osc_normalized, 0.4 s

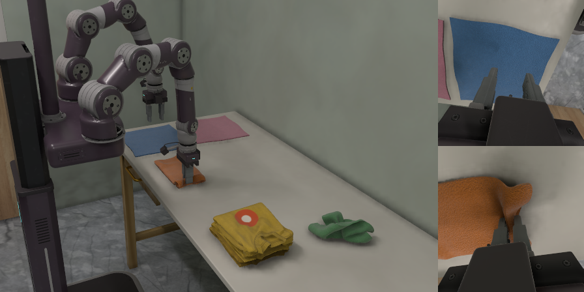R 388 -81 799, 1 0 -100, 2 -100 0, 12. L 393 271 921, -1 0 -100, -100 -2 1, 44. Base. Camera -237 -1480 1648, 43 80 -42, 89 -46 3

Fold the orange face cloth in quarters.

[0.001, 0.028, 0.105, -0.065, 0.000, -0.001, 0.85, 0.002, -0.001, -0.001, -0.001, 0.003, 0.002, 0.06, 0.000, 0.000, 0.000]
